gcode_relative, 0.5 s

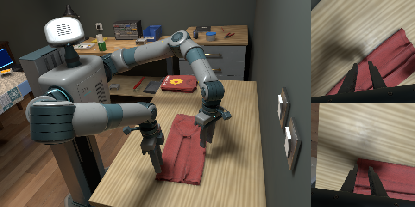R 514 -169 861, 10 2 -99, -18 98 0, 32. L 663 13 872, -10 1 -100, -44 -90 3, 33. Base. Camera 846 -793 1572, -39 77 -51, 91 39 -10

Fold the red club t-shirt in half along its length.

T1 G91 G1 X0.0 Y-0.3 Z0.0
T2 G91 G1 X3.6 Y-42.5 Z-2.7 A1.1 B-0.1 C15.3 S33.3
